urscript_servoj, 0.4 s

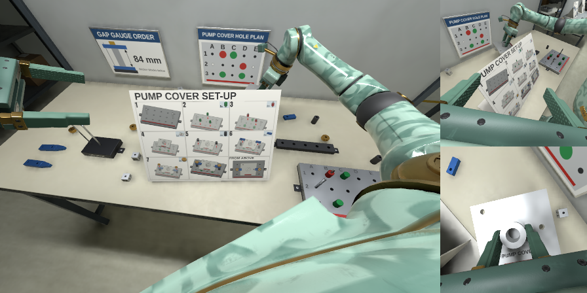R joints 54 55 -36 78 -137 99 -55, 565 -422 988, 30 21 -93, 56 -83 0, 40. L joints 71 47 -48 106 -84 75 -63, 469 89 1199, 5 -90 -44, -100 -1 -9, 110. Torso joints 363. Base. Camera 123 -32 1391, 53 -26 -80, -44 -90 0
servoj([0.9512, 0.9589, -0.6263, 1.3660, -2.3990, 1.7268, -0.9547]) # right
rq_move(163) # right
servoj([1.2452, 0.8289, -0.8364, 1.8569, -1.4747, 1.3029, -1.1060]) # left
rq_move(0) # left
set_torso([0.363])
set_base([0.000, 0.000, 0.0000])

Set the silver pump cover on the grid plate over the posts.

servoj([0.9513, 0.9623, -0.6244, 1.3707, -2.3972, 1.7290, -0.9541]) # right
rq_move(255) # right
servoj([1.2443, 0.8300, -0.8358, 1.8600, -1.4750, 1.3012, -1.1039]) # left
set_base([0.049, 0.065, -0.2045])
